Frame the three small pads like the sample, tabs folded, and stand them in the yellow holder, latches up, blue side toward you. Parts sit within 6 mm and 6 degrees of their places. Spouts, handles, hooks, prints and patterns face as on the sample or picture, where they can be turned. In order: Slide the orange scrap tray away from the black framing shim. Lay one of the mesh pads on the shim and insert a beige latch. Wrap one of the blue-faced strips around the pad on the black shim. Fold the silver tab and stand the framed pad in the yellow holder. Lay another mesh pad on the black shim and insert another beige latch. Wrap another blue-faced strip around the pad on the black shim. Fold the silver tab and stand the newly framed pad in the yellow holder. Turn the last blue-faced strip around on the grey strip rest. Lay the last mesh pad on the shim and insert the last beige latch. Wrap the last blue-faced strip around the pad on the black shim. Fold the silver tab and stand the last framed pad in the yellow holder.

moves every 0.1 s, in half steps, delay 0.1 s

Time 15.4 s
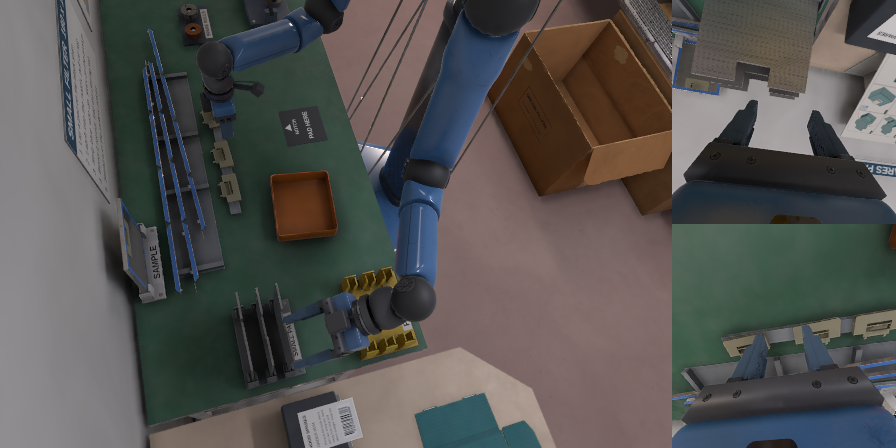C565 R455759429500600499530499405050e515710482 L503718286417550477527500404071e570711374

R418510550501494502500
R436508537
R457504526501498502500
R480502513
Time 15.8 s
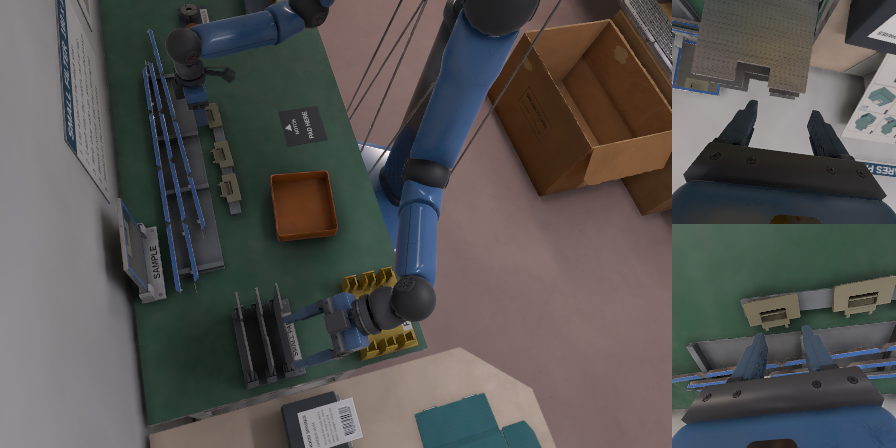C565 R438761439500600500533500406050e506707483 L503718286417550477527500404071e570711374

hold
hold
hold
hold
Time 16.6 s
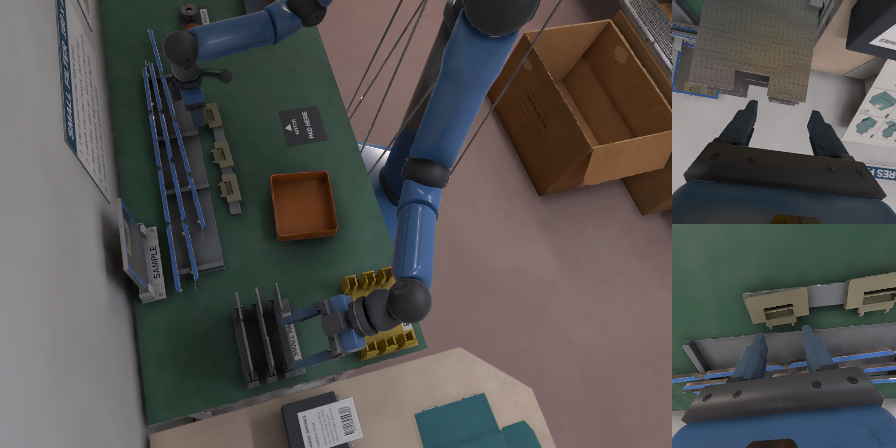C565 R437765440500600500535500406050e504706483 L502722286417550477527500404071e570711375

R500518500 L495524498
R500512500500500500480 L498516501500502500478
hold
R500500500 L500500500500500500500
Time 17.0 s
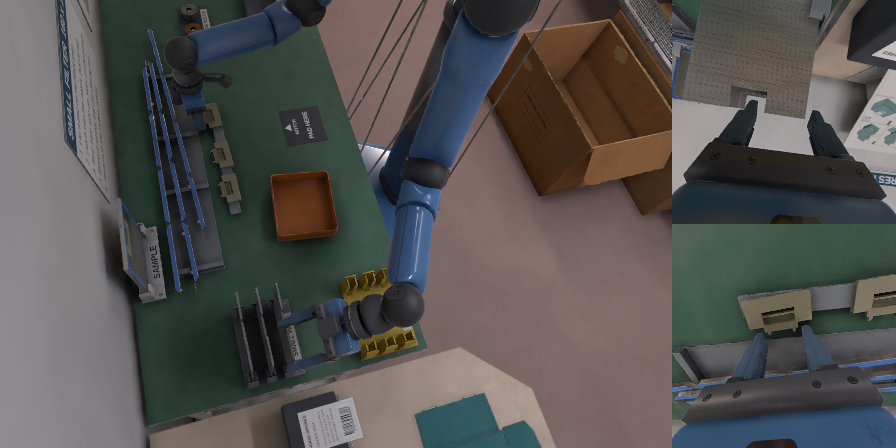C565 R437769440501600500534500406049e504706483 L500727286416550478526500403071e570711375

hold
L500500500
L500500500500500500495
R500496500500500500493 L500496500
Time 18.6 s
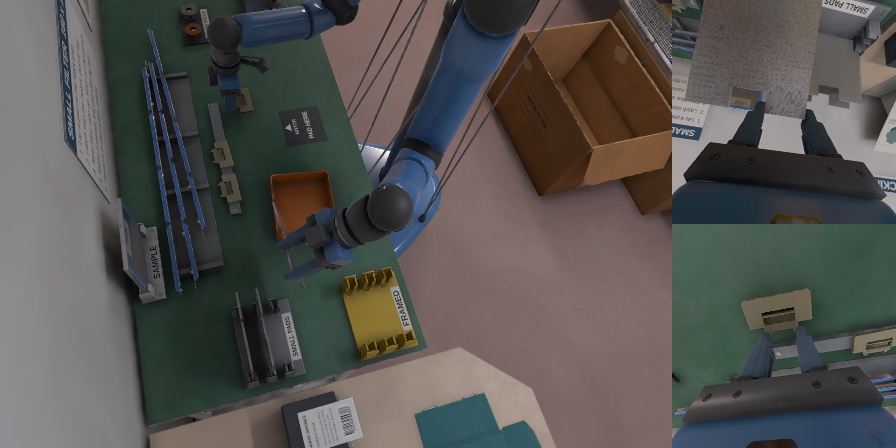C565 R457764451497600499527500404035e525715496 L498710324431570483526502403052e570715390

L496514618507500480500
L496514618509500479500
L495518617508502482500
L495522617508502482500
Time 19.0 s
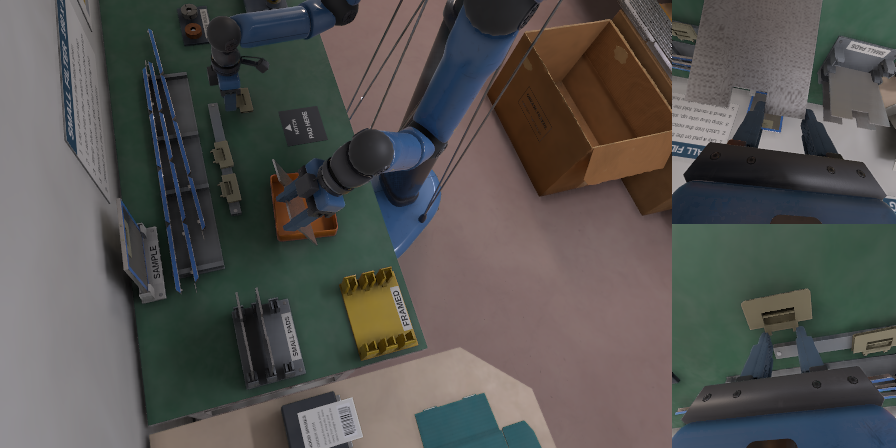C565 R457763452497600499527500404035e525715496 L497713350443581487527503404052e574716400

L497524616508502482500
L497526616507502483500
L496528614505500484500
L498532613505500484500
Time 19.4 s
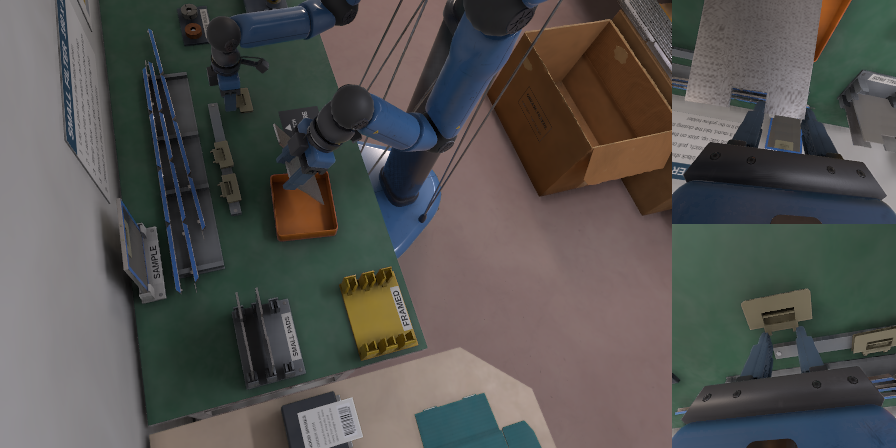C565 R457764451497600499527500404035e525715496 L497718375454588490527503404052e580716406

L498536613505502484500
L498540613505502484500
L497540611503502485500
L499542610504500486500
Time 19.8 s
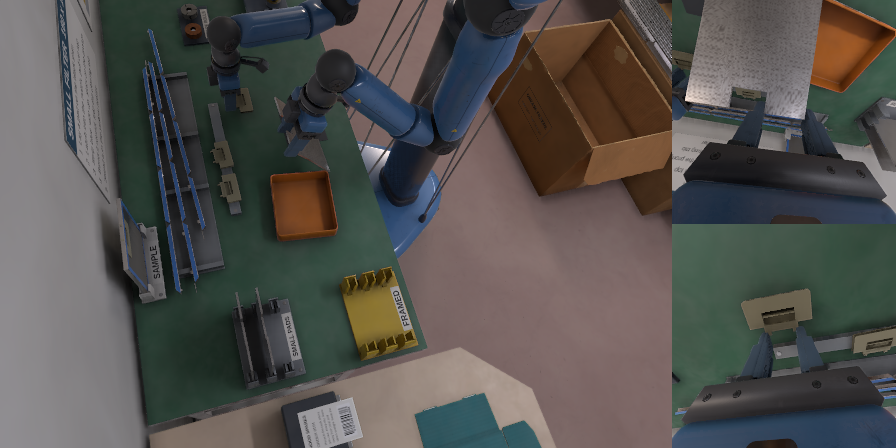C565 R457764451497600499527500404035e525715496 L496726400465593492527502404052e583716405

L500546609504500486500
L498550604503502485500
L491560580504502482500
L485572552506502478500
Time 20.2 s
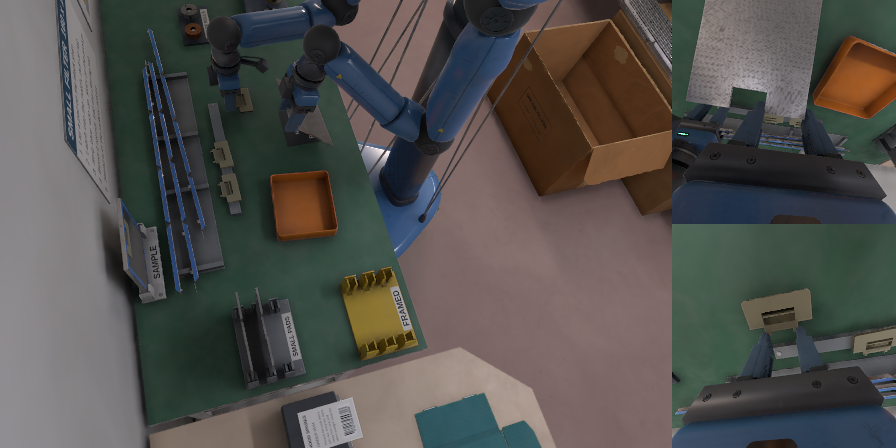C565 R457763451497600499527500404035e525715496 L496737422476597493527500404052e579716404

L476574522506500478500
L468572499507500480500
L466570491507500483500
L470568491504500486500
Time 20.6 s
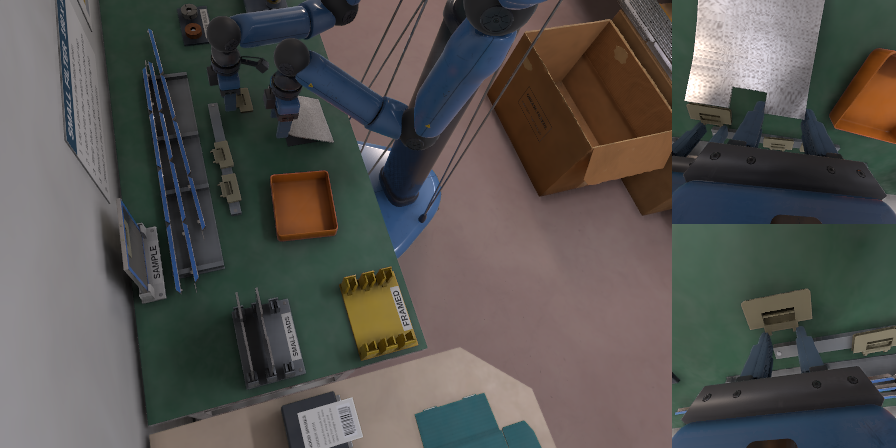C565 R457764451497600499527500404035e525715496 L490753426492600498527500404052e570716407

L477564495501502490500
L484558495502502495500
L489548497501500497500
L495536498501500497500
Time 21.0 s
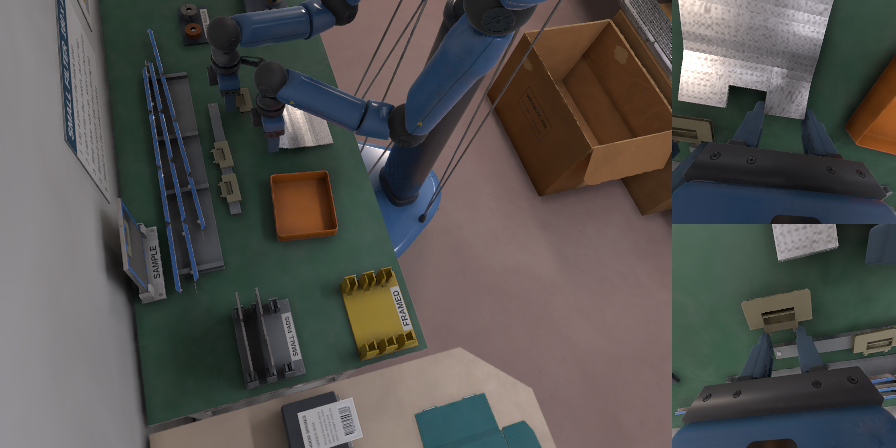C565 R457764452497600499527500404035e525715496 L485767425499600500527500404051e564715407

L499528498
L502522499
L502512499
hold
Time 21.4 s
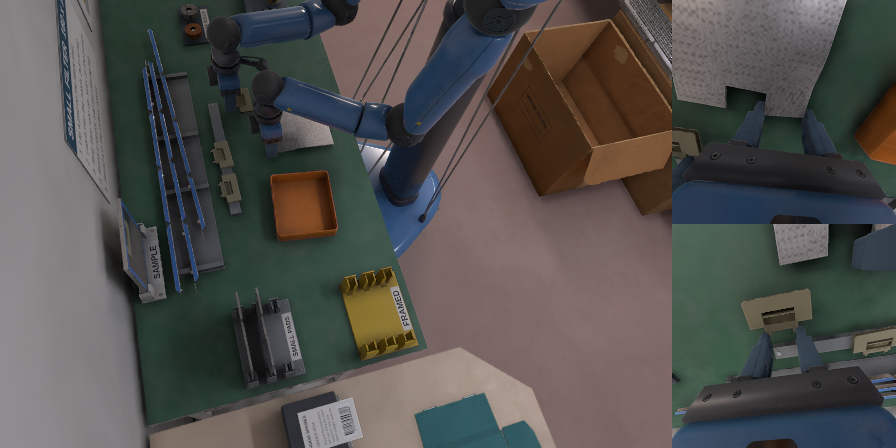C565 R457764451497600499527500404035e525715496 L485772425500600500527500404051e563715408

hold
hold
hold
L500500500
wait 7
L500500500500500500518
hold
hold
hold
hold
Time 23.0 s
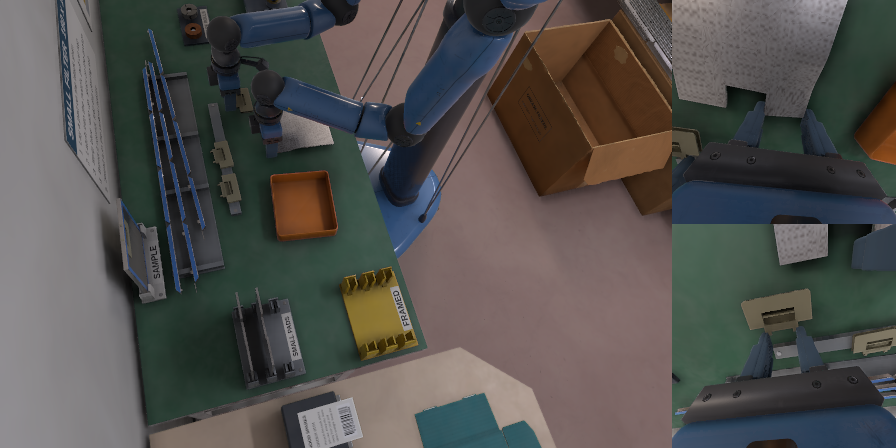C565 R457764451497600499527500404035e525715496 L485772425500600500527500404051e563715408

hold
L500496500
L500482500
L503470501501502502460
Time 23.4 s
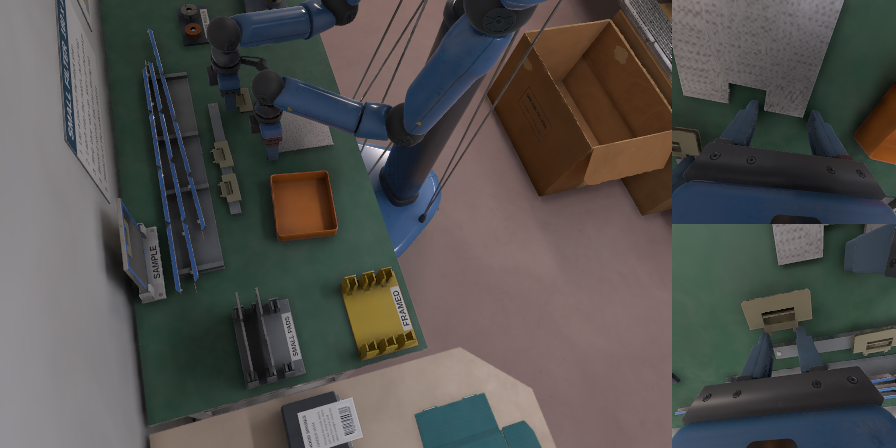C565 R457764451497600499527500404035e525715496 L485772425500600500527500404069e563715408

L515478506500506504460
L530494513499514507460
L546500522500522512500
R504500495 L564500529500530516500
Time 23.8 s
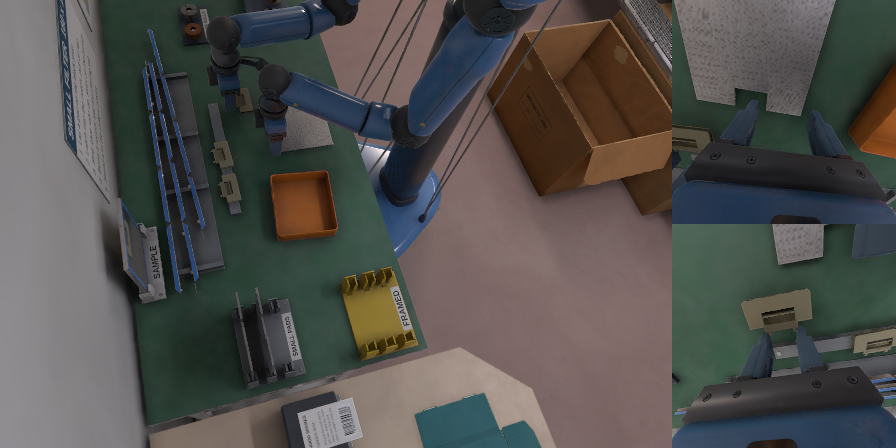C565 R457764451497600499527500404035e525715496 L488768426497600500522501402069e567716407

R512504480 L577498533500538521468
R521508459501500502500 L583498535501540522500
R528512439501502502500 L578498535500538521500
R532516430 L566500530501532518500
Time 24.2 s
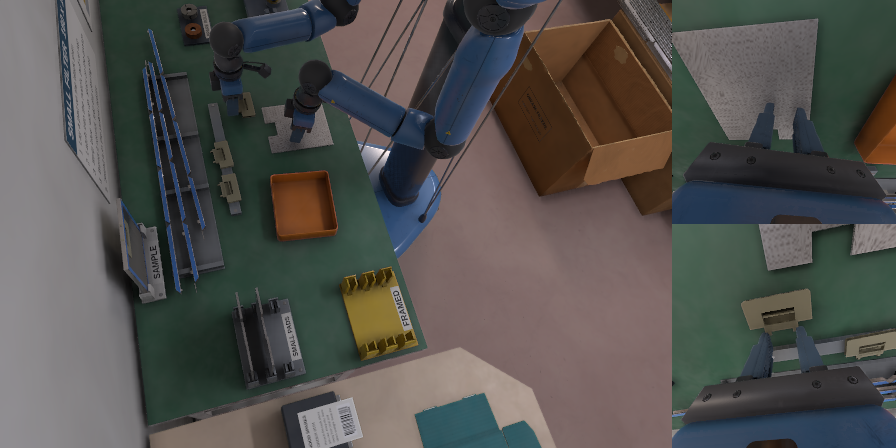C565 R459765447496600499527500404035e525715495 L504767433483598502495502400029e587716400

R530516438498502501500 L546504522501524511500
R523516451 L528508514501514506500
R513520474 L514512508500506504500
R503520494500500500500 L504516503
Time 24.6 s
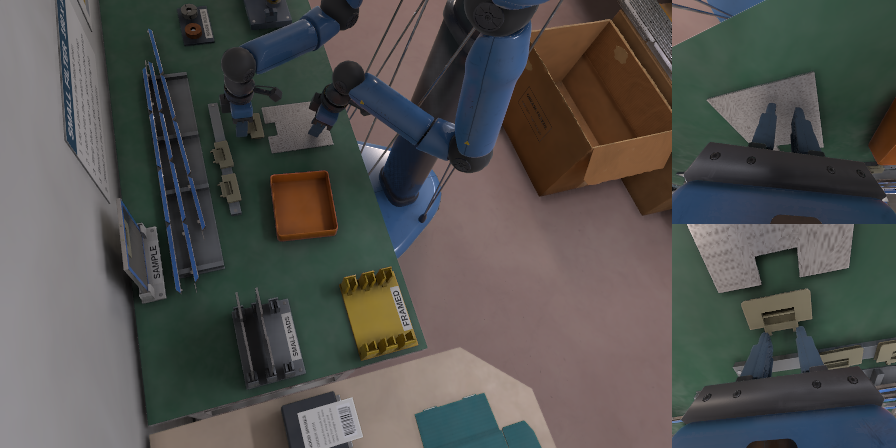C565 R466768433495600499525500403035e525714490 L515768438474596506476500403024e598713391

hold
R500502500 L502504499
hold
hold
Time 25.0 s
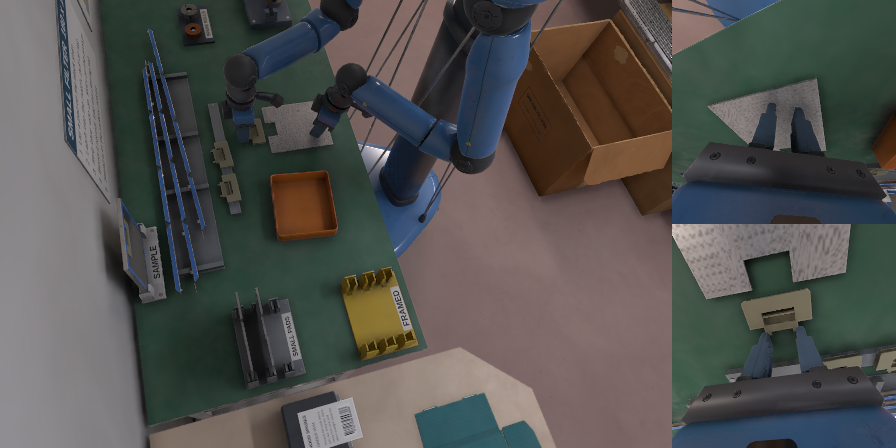C565 R466771433495600499525500403035e525714490 L516770439473596507476500403024e598713391

hold
R504500503500502504500
R509500504498504508500
R516502505
R520502507
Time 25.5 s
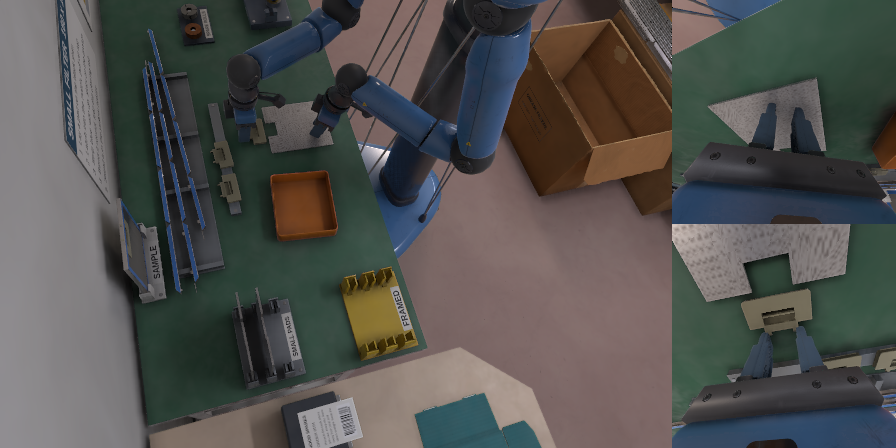C565 R467771433492600498524500403035e527714492 L516770439473596507476500403024e598713391

R524504507501500502500
R529504507
R532502508 L500504500
R533502510
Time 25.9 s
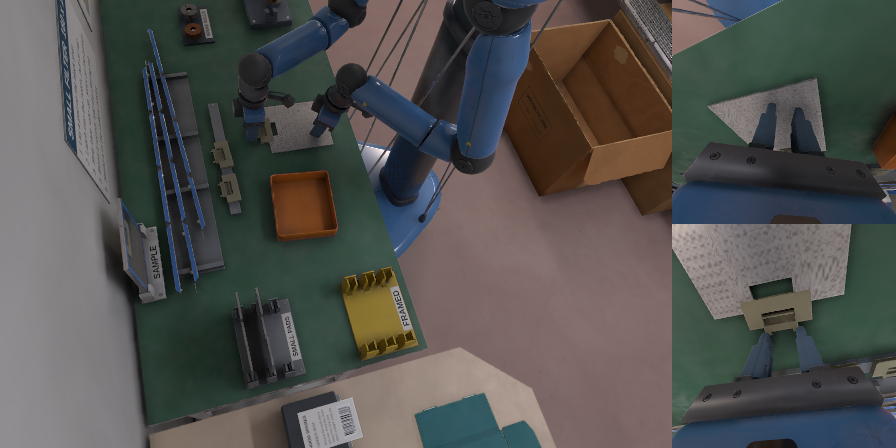C565 R472771434491600498524500403035e531715495 L516770439473596507476500403024e598713391

R526502506
R516502505
R508500502
hold
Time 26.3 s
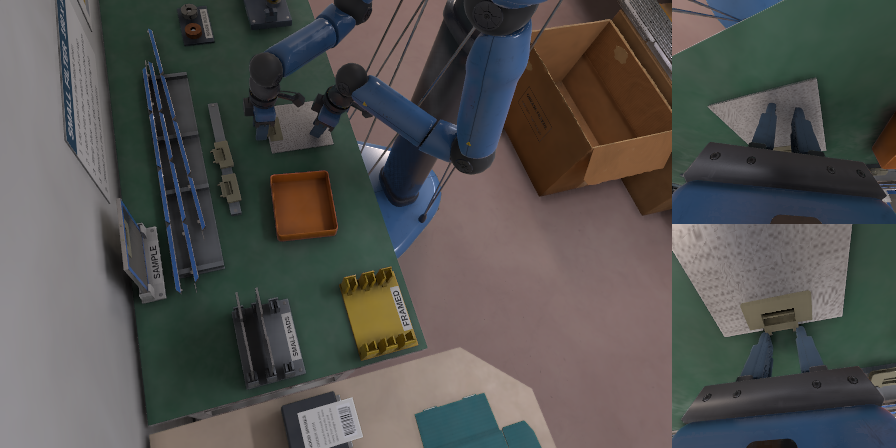C565 R478771436491600498524500403035e534716498 L516770439473596507476500403024e598713391

R500500500
hold
hold
R500500500500500500511
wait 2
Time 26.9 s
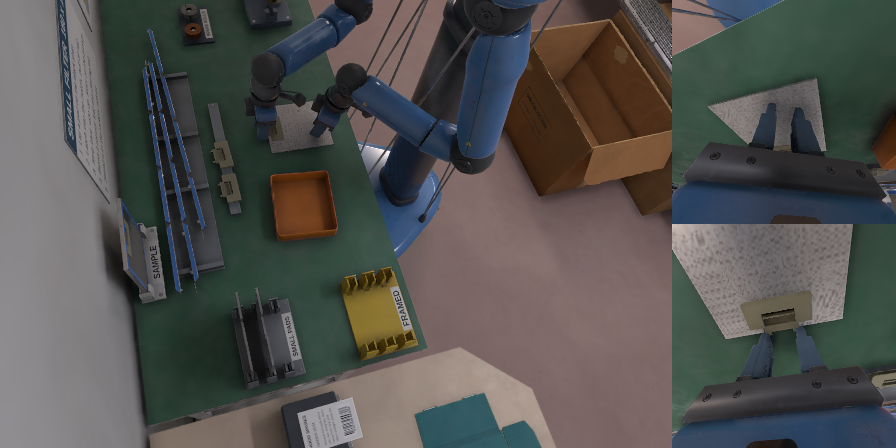C565 R478772436491600498524500403035e534716499 L516770439473596507476500403024e598713391

hold
hold
R500502500
R500504500
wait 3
R495486503500498500473 L502486499499502498500
R487470505500494500500 L499468494499504498500
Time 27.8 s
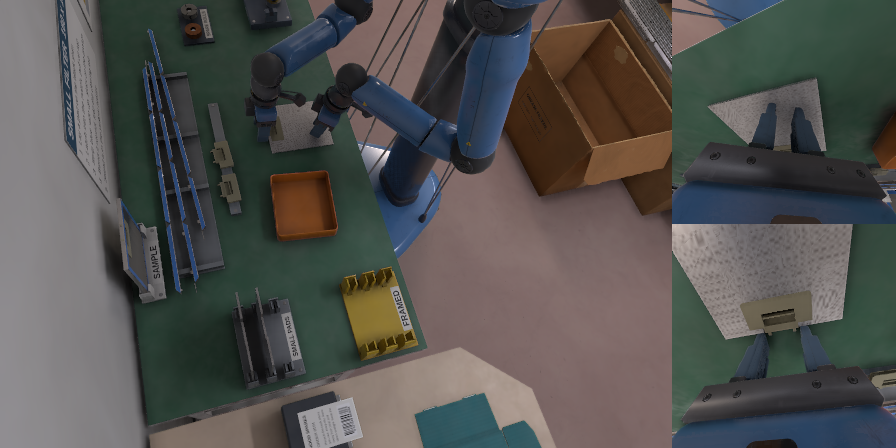C565 R479772436491600498524500403046e534716499 L516770439473596507476500403024e598713391

R468468517502482499500 L473470476498512496500
R449480532504468498500 L444484456495522496500
R432488546502456499500 L425490443494528494500
R419490556502448499500 L417492436493530492500
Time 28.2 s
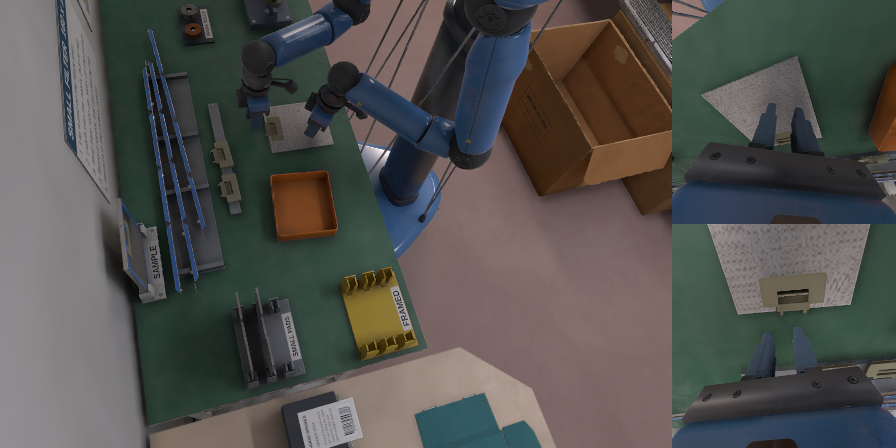C565 R472766440492600498537501407020e532716498 L510764433476597508466499406024e596714396

R414490559504442500500 L413492433492530493500
R412488560504442500500 L415494432492530493500
R414488559504442500500 L416494434492532493500
R414490559504440500500 L416492434492532493500
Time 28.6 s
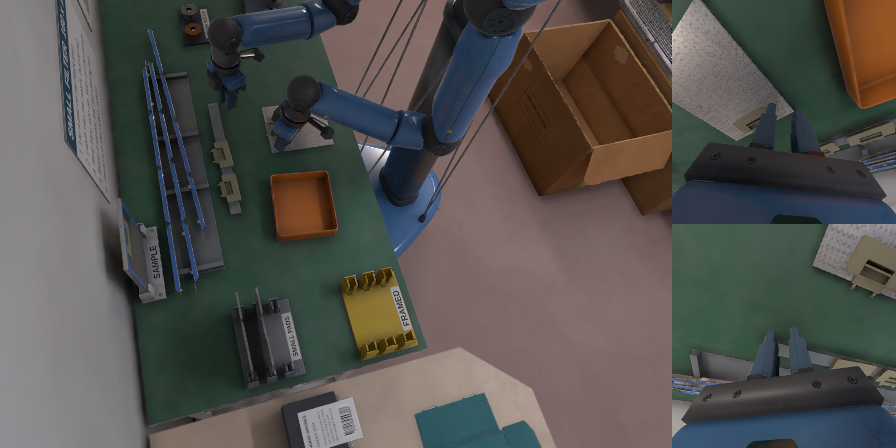C565 R453764452495600497572502430019e524715496 L491763419483598508445497416024e580716404

R415490560504440498500 L416492434493532495500
R413488561504442498500 L416492434493532495500
R412488560504442500500 L416492434492532493500
R414490559504442500500 L415492432492532493500
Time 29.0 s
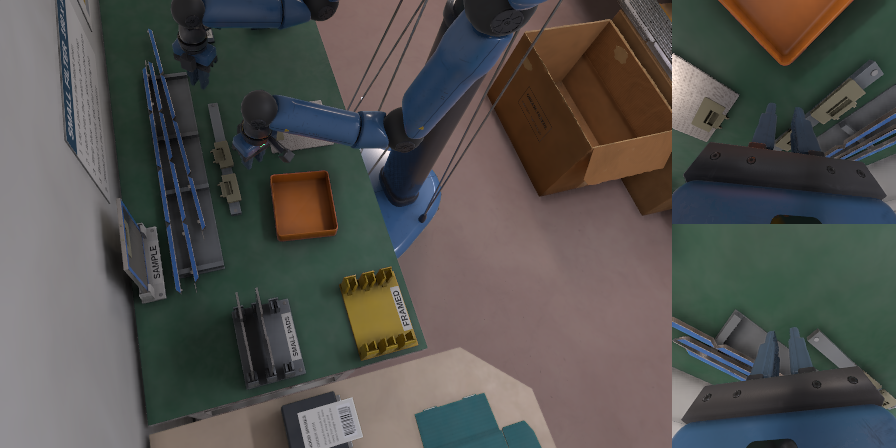C565 R434761466498600497595501469019e510711495 L473761404490599507426497433024e558714404

R415490560504442500500 L415492432492530493500
R416488559503444501500 L418492433493530495500
R426488552503450501500 L420492437494530494500
R439494543502458499500 L428496444494526494500
